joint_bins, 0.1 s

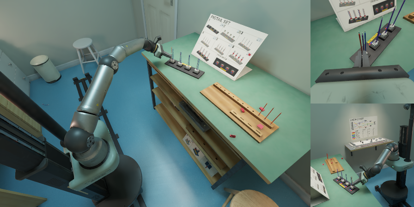R joints -47 66 -21 41 -38 55 84, 758 380 67, 75 -35 -56, -42 -91 0, 2. Torso joints 378. Base. Camera 224 -435 697, 26 58 -77, 87 -49 -8

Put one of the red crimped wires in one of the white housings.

128 129 128 128 128 127 129 0 128 128 128 128
